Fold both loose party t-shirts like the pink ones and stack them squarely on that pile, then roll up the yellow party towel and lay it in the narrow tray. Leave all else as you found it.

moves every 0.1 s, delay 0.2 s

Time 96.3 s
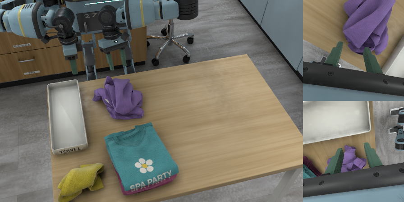C548 R423725495503599488476512596048e345675509 L467733507516591462415493447048e535676536

R494500503497500499500 L495505503493514494500e493495499
R495500502 L495504503493513494500e494494499
R496501502498501500500 L496503503494512494500e494496499
R497501502 L498503501496508496500e497497500
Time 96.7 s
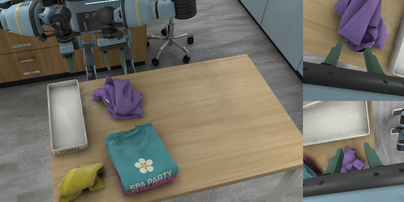C548 R420725497504599484476516596048e342675511 L465735508515585450406497467051e532674535

hold
hold
hold
hold
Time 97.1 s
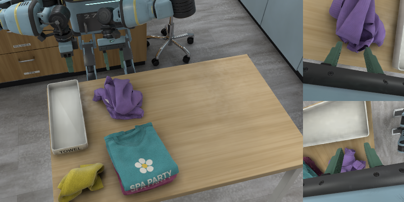C548 R419725497504599483477517596048e341676512 L464736509514582444403500476051e531673535

hold
L501501495506500502497
L502501490511500503495
L503502487513500503500
L502502487513500503500
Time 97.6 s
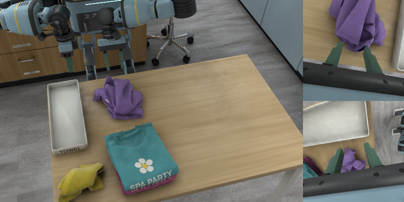C548 R419725497504599483477517596048e341676512 L464736506512586451403500476046e533674536

L502501487513500504500
L502501488512500503496
L502502492512500503500
L501502496512500503500
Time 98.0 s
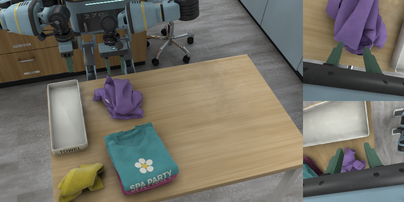C548 R419725497504599483477517596048e341676512 L465737501508594467403500476042e535677536

L500503498508500502500
L500505499
L500509500
L500513500
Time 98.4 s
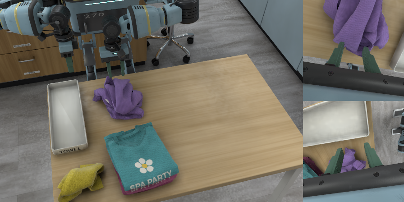C548 R419725497504599483477517596048e341676512 L466739500505598480403500476042e536680535

L500515500
L500515500
L500515500
L500513500
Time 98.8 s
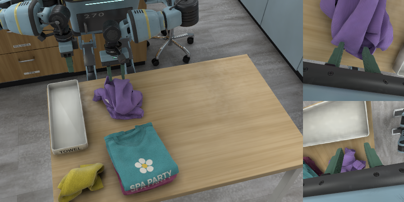C548 R419725497504599483477517596048e341676512 L466744500505598480403500476042e536682535

L500508500
hold
hold
hold
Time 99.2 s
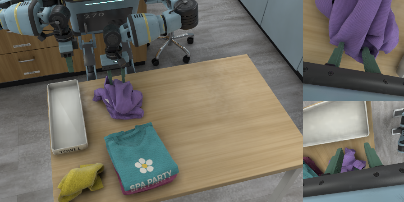C548 R419725497504599483477517596048e341676512 L466749500505598480403500476042e536685535

hold
L500502500
L500503500500500500490e499497500
L500503500500500500490e499497500
L500501500500500500496
L500501500500500500503
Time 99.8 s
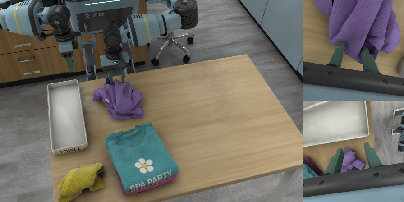C548 R419725497504599483477517596048e341675512 L466749500505598480403500476032e535685535

L500500500500500500495
hold
L501500500
hold
hold
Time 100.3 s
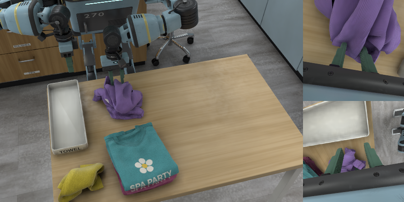C548 R419725497504599483477517596048e341675512 L466750500505598480403500476028e535685535

hold
L500500500500500500492
hold
L501500500500500500493
hold
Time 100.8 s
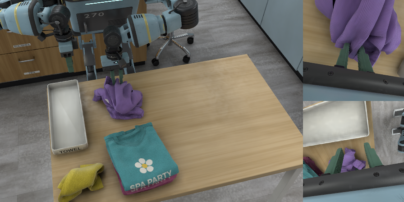C548 R419725497504599483477517596048e341675512 L466750500505598480403500476019e536685535

L501500501
L501500501500500500496
L501500500
hold
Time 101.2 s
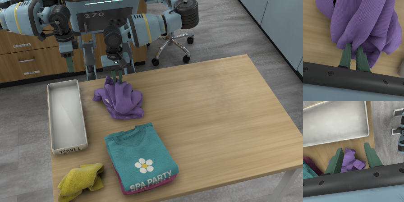C548 R419725497504599483477517596048e341675512 L466750500505598480403500476012e536685535

L501500500500500500495
hold
hold
hold
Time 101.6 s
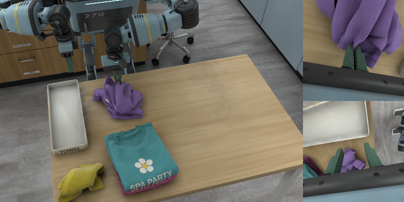C548 R419725497504599483477517596048e341675512 L467750500505598480403500476004e536685535

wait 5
L503494499
L506486498
L508480497
L508478497
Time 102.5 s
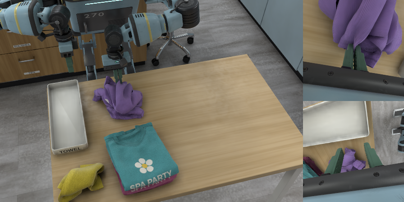C548 R419725497504599483477517596048e341675512 L468748500505598480403500476004e537684535

L509477497
L509475496
L510475496
L509475497
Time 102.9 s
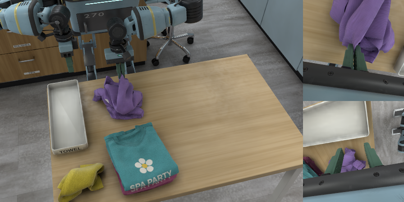C548 R419725497504599483477517596048e341675512 L471738498505598480403500476004e540680537

L509477497
L509478497
L508480497
L506483497
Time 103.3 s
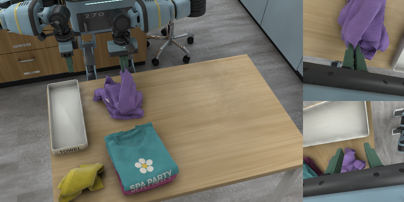C548 R419725497504599483477517596048e341675512 L476726497505598480403500476004e543674540

L503490498
hold
hold
hold
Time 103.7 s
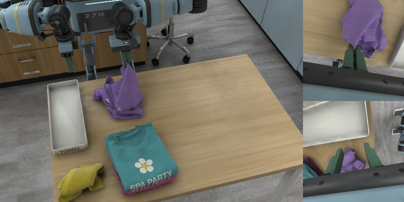C548 R419725497504599483477517596048e341675512 L477722496505598480403500476004e544672541

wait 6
R501499500500499498500 L504492498496500499500
R502497500501499496503 L508484496493500498500
R502496501501500496500 L510479495491500498500e507485509
R502496501501500496500 L511478494491500498500
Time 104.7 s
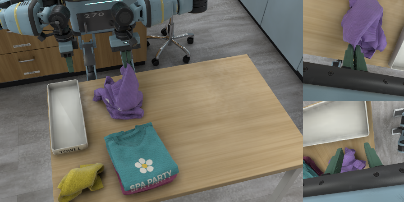C548 R420725497506598484476517596048e340676512 L479719495506597476403500476004e545670542

R503495500501500496500 L512476494492500498500
R503495500501500496500 L512474494492500498500
R503495501501499496500 L513473493491500498500
R503495501501499496500 L513472493491500498500
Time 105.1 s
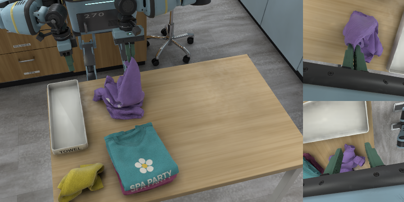C548 R421723497511598485477517596051e338676513 L483711493508594466403500476004e547666545

R503494501501500496500 L514470493491500498500
R503494501501500496503 L514469493492500497500
R503494501501500496500e496498503 L514469493492500497500
R503494500501500496500e496498503 L515468493491500498500
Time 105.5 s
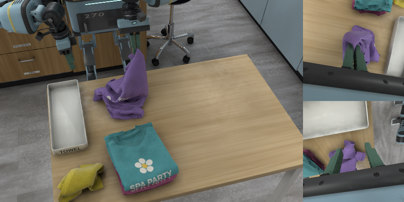C548 R422721498517598487477517596051e337677514 L489699490511588454403500476004e551661550

R503494500501499496500e496499503 L516468493491500498500
R503494501501499496500 L516467493491500498500
R503493501501500496500 L515467493491499498500e505488512
R503494501501500496500 L515467493492499498500e505488512
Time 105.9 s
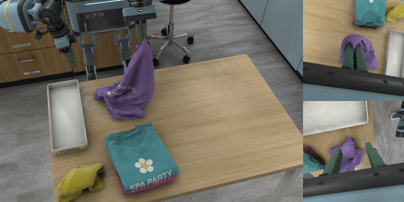C548 R423718498523597488478517596054e335676515 L495685487514581443403500476004e554656555

R503494501501500496500 L515467493492500498500
R503494501501500496503 L514468493491500498500
R503494501501499496500 L514468493491500498500e504498506
R503494500501499496500 L514468493491500498500e504502503
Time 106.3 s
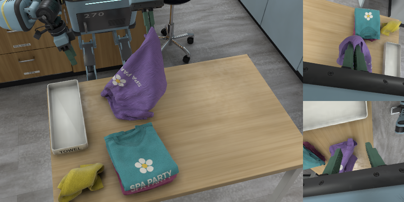C548 R424716499529595490479517596054e334676516 L502670484517573434403500476004e556652559

R503494500501500496500 L514469493491500498500e504501503
R503494501501500496500 L514471494491500498500e504501503
R503495501501500496500 L513472494491500497500e503500503
R503495501501500496503 L512473494491500497500
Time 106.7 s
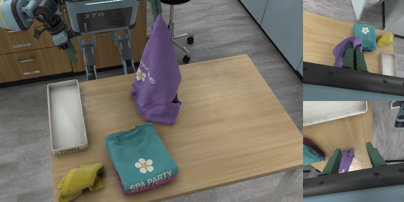C548 R426713499535593491479517596057e333677517 L508656481519563425403500476004e558651562

R503495500501499496500 L511473495491500498500e503501502
R502495500501499496500 L511475496491500498500e503505499
R502496501501500496500 L510479495492500498500e503504500
R502497501501500496500 L508481495492500498500
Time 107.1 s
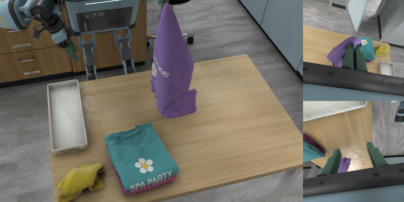C548 R427711499540591493479517596060e331677518 L513644479521552417403500476004e559651563

R501498501 L504488498
R500499500 L501496500498500500500
L500499500499500500500
hold
